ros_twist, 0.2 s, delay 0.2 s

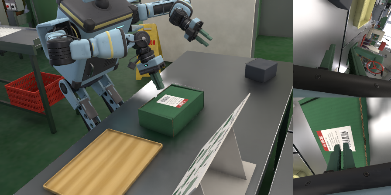R 593 -156 141, 41 3 -91, -91 -5 -41, 7. L 574 267 205, 87 0 -50, 50 -1 87, 30. Base. Camera 1312 -1028 710, -59 65 -48, 76 64 -8

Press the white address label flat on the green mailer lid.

right_twist: {linear: {x: -0.168, y: -0.091, z: 0.060}, angular: {x: -0.01, y: 0.38, z: -0.15}}
right_gripper: {position: 0.060}
left_twist: {linear: {x: 0.000, y: 0.000, z: 0.000}, angular: {x: 0.00, y: 0.00, z: 0.00}}
left_gripper: {position: 0.030}
cmd_vel: {linear: {x: 0.000, y: 0.000}, angular: {z: 0.00}}
